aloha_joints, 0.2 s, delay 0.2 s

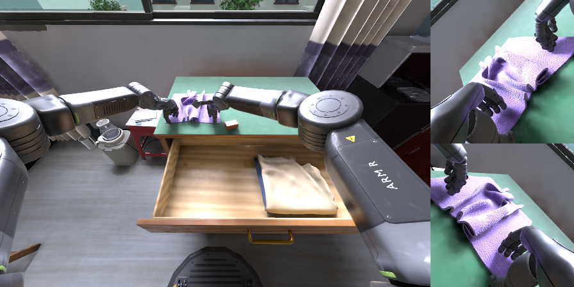R joints 104 3 -115 50 82 -40 43, 725 14 174, 6 2 -100, 96 29 6, 40, tips 15 20 124, 21 74 125, 4 74 125, -12 75 122, -27 77 109. L joints 107 32 -116 64 92 -33 19, 724 210 175, 6 -2 -100, -95 31 -6, 40, tips 15 -20 124, 21 -74 125, 4 -75 125, -13 -75 121, -28 -78 109. Torso joints 172. Base. Head 0 39. Camera 170 1 633, 65 0 -76, 0 -100 0
[1.864, 0.551, -2.022, 1.109, 1.614, -0.579, 0.328, 0.41, 0.015, -0.020, 0.124, 0.021, -0.074, 0.125, 0.004, -0.075, 0.125, -0.013, -0.075, 0.121, -0.028, -0.078, 0.109, 1.819, 0.055, -2.004, 0.878, 1.427, -0.691, 0.747, 0.41, 0.015, 0.020, 0.124, 0.021, 0.074, 0.125, 0.004, 0.074, 0.125, -0.012, 0.075, 0.122, -0.027, 0.077, 0.109, 0.172, 0.000, 0.000, 0.000, 0.000, 0.680]

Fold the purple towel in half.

[1.860, 0.550, -2.022, 1.108, 1.612, -0.576, 0.329, 0.41, 0.015, -0.020, 0.124, 0.021, -0.074, 0.125, 0.004, -0.075, 0.125, -0.013, -0.075, 0.121, -0.028, -0.077, 0.109, 1.816, 0.053, -2.003, 0.873, 1.426, -0.689, 0.746, 0.41, 0.015, 0.019, 0.124, 0.021, 0.075, 0.125, 0.004, 0.074, 0.125, -0.012, 0.075, 0.122, -0.027, 0.077, 0.109, 0.172, 0.000, 0.000, 0.000, 0.001, 0.680]
